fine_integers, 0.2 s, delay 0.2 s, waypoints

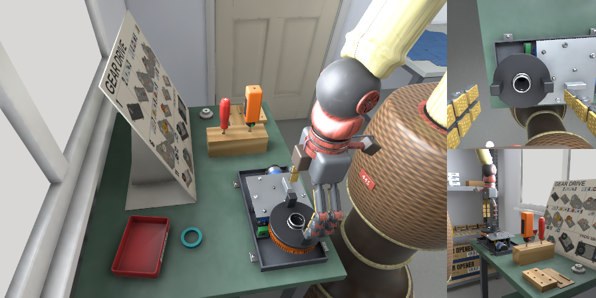R 451 103 146, 0 0 -100, -6 -100 0, 127. Base. Camera 685 394 617, -15 -71 -69, -98 19 2
45140,10342,14645,-31367,915,-42,12654,0,0,0

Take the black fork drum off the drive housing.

45140,10342,11245,-31400,489,19,12651,66,-10,-1
